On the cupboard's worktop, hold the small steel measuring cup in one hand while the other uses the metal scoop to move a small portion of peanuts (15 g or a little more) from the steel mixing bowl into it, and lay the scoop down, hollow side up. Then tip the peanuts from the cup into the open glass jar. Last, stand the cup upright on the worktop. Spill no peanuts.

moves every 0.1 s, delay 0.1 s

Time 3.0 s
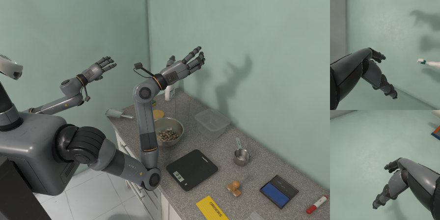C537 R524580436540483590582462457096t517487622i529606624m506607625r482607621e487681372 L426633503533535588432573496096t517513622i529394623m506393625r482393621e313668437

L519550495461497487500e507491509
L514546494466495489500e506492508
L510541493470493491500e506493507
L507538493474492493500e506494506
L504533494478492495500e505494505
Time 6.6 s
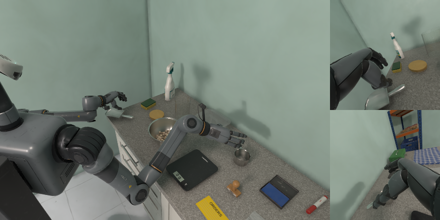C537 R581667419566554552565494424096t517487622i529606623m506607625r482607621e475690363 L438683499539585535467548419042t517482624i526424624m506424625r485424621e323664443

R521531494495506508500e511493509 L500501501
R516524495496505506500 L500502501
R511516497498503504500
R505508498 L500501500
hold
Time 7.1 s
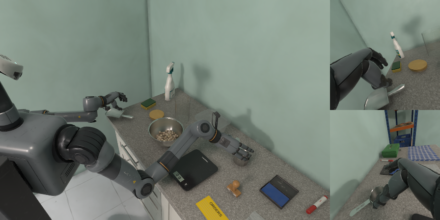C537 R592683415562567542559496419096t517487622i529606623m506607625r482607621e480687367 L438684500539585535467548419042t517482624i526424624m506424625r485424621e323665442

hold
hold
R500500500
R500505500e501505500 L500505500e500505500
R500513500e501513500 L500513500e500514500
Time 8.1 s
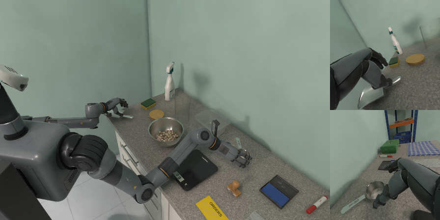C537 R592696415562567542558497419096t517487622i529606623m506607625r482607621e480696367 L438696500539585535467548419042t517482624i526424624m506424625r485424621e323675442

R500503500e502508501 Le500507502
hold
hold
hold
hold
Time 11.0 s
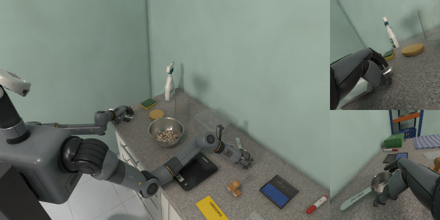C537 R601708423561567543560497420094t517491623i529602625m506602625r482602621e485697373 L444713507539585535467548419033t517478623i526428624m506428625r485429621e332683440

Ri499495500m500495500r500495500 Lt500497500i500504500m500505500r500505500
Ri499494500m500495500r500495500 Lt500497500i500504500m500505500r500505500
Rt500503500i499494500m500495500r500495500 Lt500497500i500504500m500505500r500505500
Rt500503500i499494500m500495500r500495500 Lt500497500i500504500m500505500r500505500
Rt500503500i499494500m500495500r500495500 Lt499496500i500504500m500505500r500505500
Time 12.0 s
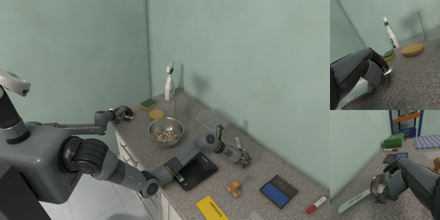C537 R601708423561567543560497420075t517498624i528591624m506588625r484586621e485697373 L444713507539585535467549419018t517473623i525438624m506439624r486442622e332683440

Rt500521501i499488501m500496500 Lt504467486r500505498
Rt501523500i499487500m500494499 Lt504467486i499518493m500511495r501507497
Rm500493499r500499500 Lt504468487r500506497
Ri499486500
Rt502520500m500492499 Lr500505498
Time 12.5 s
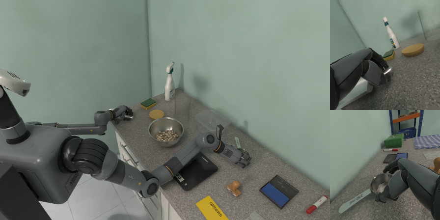C537 R601708423561567543560497420071t516502624i527590625m506589625r484584621e485697373 L444713507539585535467549419016t517471623i525437624m506439624r486442621e332683440

hold
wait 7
R499490499 L500489499
R497478498 L500478499500501500500
R496469497t502520500m500489499r500498500 L502470498499503500500e495485511
R494464497500499500500t502520499m500487498r500496500 L503467496498505500500e495481514
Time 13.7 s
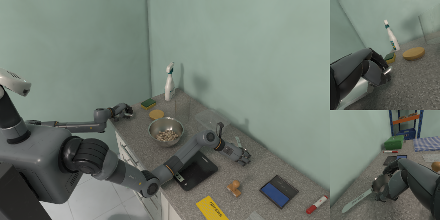C537 R600702422561567543560497420067t517504624i527583625m506591625r484584621e485696373 L445707507539585534466548419016t518471623i525437624m506439624r486442621e331681441

R492462498499497500500 L508467493496509500500e495478514
R490463498499494500500 L512471490493513500500e497474515
R486462498500489500500 L515474488492516500500
R482462499500485500500e502500486 L515476487492516500500
R479463500500483500500e503499484 L515477487492516499500
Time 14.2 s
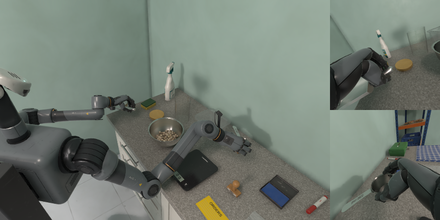C537 R594682422555567550570496428066t518503624i527583625m506590624r484583621e486696372 L451691502546588515449540424016t518471623i525437624m506439624r486442621e330669449

R479464500500482500500e504498486 L514477488491516499500
R479466501500481500500 L515478489491516500500
R480468502500481500500t500521499i500493499m500488499 L515479490492516500500
R481471502500481500500 L515478490492516500500
R483477503500482501500 L515477490492515500500e517471503
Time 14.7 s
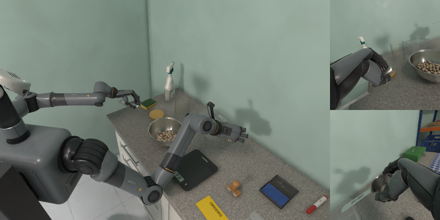C537 R582663423535567566590496457067t518503624i527583625m506590624r484582621e488695365 L460679495548587486428530437016t518471623i525437624m506439624r486442621e333649456

R486487505500482501500 L516477489492515500500e523485500
R488495507500481500500 L516477489491515500500t502468486m500510496e529496498
R490501508500482500500 L517476488490514499500e530501495
R490504508500482500500 L519476486490513497500e532502493
R490505508501482500500 L521478483488507494500e526501494
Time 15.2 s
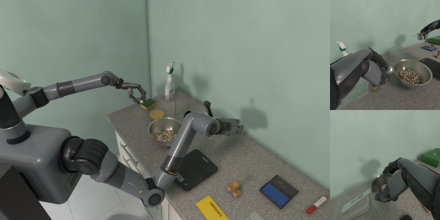C537 R574659427509567573599497490067t518503624i527583625m506590624r484583621e491693361 L469666487543580459414522454016t517470623i525437624m506439624r486442621e346641455

R490505508501482500500 L522480481486500492500
R490505509500482500500t499521499 L520482482486495491500
R490505509500481500500 L519484482486493491500
R490505509500482500500 L518485483487492491500
R490505510500482500500 L519485482487492491500
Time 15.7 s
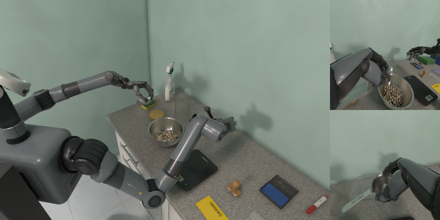C537 R568662432483567572596497526067t517503624i527583625m506590624r484583621e492692359 L482655477556559442419523445016t517470623i525437624m506439625r486442621e354644453

R491505510500482500500 L520485481487493491500e503498500
R490505509500482501500 L520485481487493491500e504494500
R490505509500482500500 L520486481486492492500
R490505510500482500500 L520487480486493492500
R490505511500482500500 L521488477486494491500
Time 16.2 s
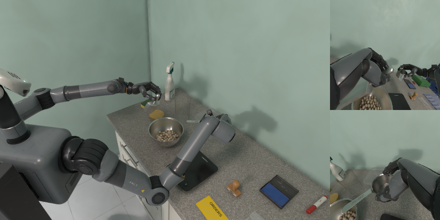C537 R561666437459567562582497558067t516503624i527583625m506590624r484583621e495688360 L494646467573533440432519429016t517470623i525437624m506439625r486442621e356642453

R490506511500482500500 L520489478486493492500e522430488
R491505509500482500500 L519488484486492492500e526445482
R490505509500482500500 L519487485487492492500
R489505511500482500500 L516490484487493491500
R489505512500483500500 L512495487487493490500
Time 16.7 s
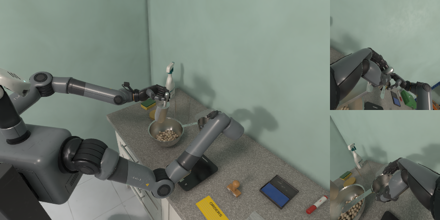C537 R555669443440567544556497583067t516503624i527583625m506590624r484583621e500682365 L505638457584505446446511417016t517470623i525437624m506439625r486442621e367618447

R489504512500482500500 L504503493488495488500
R489505512500482500500 L495512499490496486500
R490505511500484500500 L489516504492498486500
R490504510500486500500 L487517505493499488500
R492502507500489500500 L489514505494499490500e496525502
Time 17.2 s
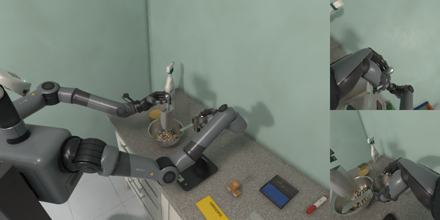C537 R549672448429566522526497596067t516503624i527583625m506590624r484583621e505673373 L505642456585475454454506411016t517470623i525437624m506439625r486442621e370630447

R495501503500493500500t501521499i501493499e504491503 L492510502496499493500e500517500
R498500501500497499500i501493499r500497500
Ri501493500r500497500 L499501499
R500498500500500500500 L499499500500500499500
L499500500
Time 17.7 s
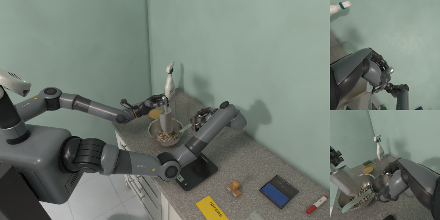C537 R547673449427567515517497598067t516503624i527583625m506590624r484583621e507670375 L502646457583466456456506411016t517470623i525437624m506439625r486442621e369638448

hold
Ri501493499r500497500 L500501500
Ri501493499r500497500 L500507503497498498500
Ri501493499r500497500 L499516506495496496500
Rt502521500i501493500r500497500 L499525508493494494500
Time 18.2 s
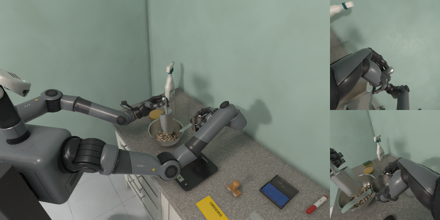C537 R547673450427567515517497598067t516503624i527583624m506590624r484583621e507669376 L502648458583463459458505410016t517470623i525437624m506439625r486442621e370640447

Ri501493500r500497500 L499532510492493493500e509542486
R500500499i501493500r500497500 L495536512493495494500e503542486
Ri501493500r500497500 L489536514496498497500e495536490
Rt500521499i501493500r499497500 L478526518500501498500e485522501
Ri501493500r499497499 L469516522504502498500e479508509
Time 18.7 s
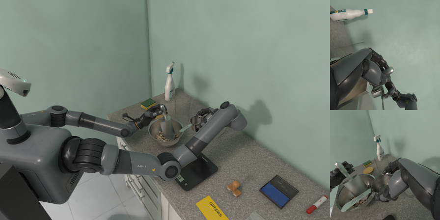C537 R547673449427567515517497598067t518504624i527584625m506590624r484583621e507669375 L499666464582452469464499407016t517470623i525437624m506439625r486442621e371660441

Ri501493499r499497499 L470510519508503500500t503469487r500506497e480499512
Ri501493499r499497500 L478506512510504502500e484494511
Ri501493499r499497500 L492499502512504504500t504474488i499515494m500510496r500503499e492488509
Ri501493500r499497500 L503492494514504507500t504484493i499512496
R500499499i501493500r499497500 L508490490513503508500
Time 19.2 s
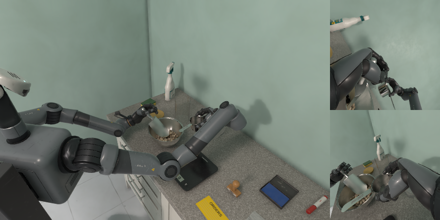C537 R547673450427567515517497598067t517504624i527584624m506590624r484583621e507669376 L488669470581461457458513410000t517453617i524445622m506447622r487447619e362659446

Ri501493500r499497500 L505493493508501505500t504484492i499514495m500506498r500501500
Ri501493500r499497500 Lt504483491m500507498
Ri501493500r499497500 Lt500509506i500497502m500498503r500500502
Ri501493500r499497500 Lt500507505i500500501m500501502r500501502
Ri501493499r499497500 Lt500505504i500501502m500501502r500502501
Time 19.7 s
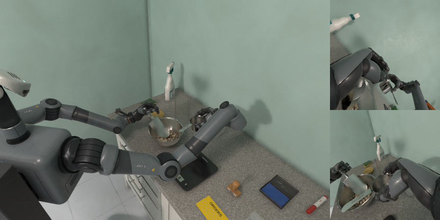C537 R547673450427567515517497598067t517504624i527584625m506590624r484583621e507670375 L490667468583471452456519412000t517456621i524444624m506447624r487447621e362654448

Rt500520499i501493499r499497500 Lt500500501i500504500m500502500r500502500
Ri501493499m499487499r499497500 Li500503500r500502500
Ri501493500m499487499r499497500 Lt502486494i499507496m500504497r500504500
Ri501493500r499497500 Lt503476489i499512494m500507496r500503500
Rt500521499i501494500m499488499r499497500 Lt502485493i499507496m500504497
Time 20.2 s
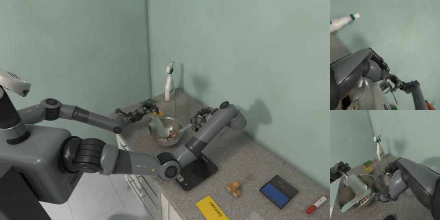C537 R547673449427567515517497598067t517503624i527583625m506590624r484582621e507670375 L490667468583471452456519412000t517457623i524447624m506449624r487451621e362654448

Ri501494500m499488499r499497500 Lt501495498i500503499m500502499r500501500
Ri501494500m499488499r499497500 Lt500502500i500499500m500500501
Ri501493500m499487499r499497500 Lr500497500
Ri501493500m499487499r499497500 Lm500501500
Ri501493499m499487499r499497500
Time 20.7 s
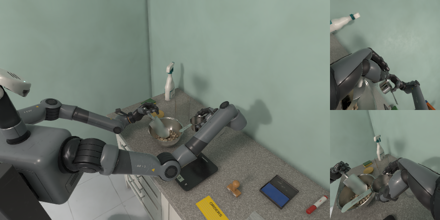C537 R547673449427567515517497598067t517504624i527583625m506590625r484583621e507670375 L490667468583471452456519412000t517458622i524445624m506449625r487451621e362654448

Ri501494499m499487499r499497500 Li500501500
Ri501494500m499487499r499497500 Lt500499500
Ri501494500m499488499r499497500
Ri502493500m499487499r499497499 Li500501500
Ri502494500m499487499r499497499
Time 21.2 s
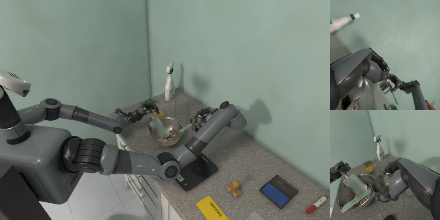C537 R547673449427567515517497598067t517503624i527583625m506590625r484583621e507670375 L490667468583471452456519412000t517458622i524446624m506450624r487449621e362654448

Ri502494500m499487499r499497500 Li500502500
Ri502494500m499487499r499497500
Ri502494500m499487499r499497500 Lt500498500
Ri502494500m499487499r499497500 Li500501499
Ri502494500m499487499r499497500
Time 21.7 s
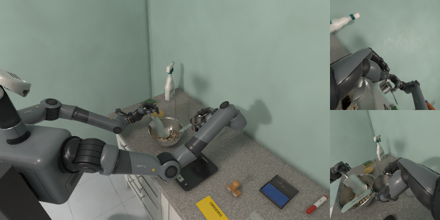C537 R547673449427567515517497598067t517504624i527583625m506590625r484583621e507670375 L490667468583471452456519412000t517458623i524446625m506450624r487449621e362654448

Ri502494500m499487499r499497500
Ri502494500m499487499r499497500
Ri502494500m499487499r499497500
Ri502494500m499487499r499497500
Ri502494500m499487499r499497500
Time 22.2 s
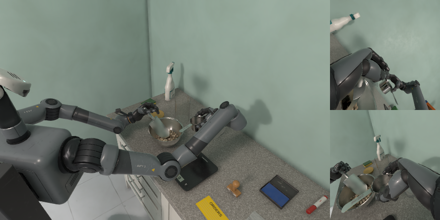C537 R547673449427567515517497598067t517504624i527583625m506590625r484583621e507670375 L490667468583471452456519412000t517458623i524446624m506449625r487449621e362654448

Rt499521500i502494500m499487499r499497500
Ri502494499r499497500
Ri502494499r499497500
Rt501521499i502494499r499497500
Ri502494500m499487499r499497500
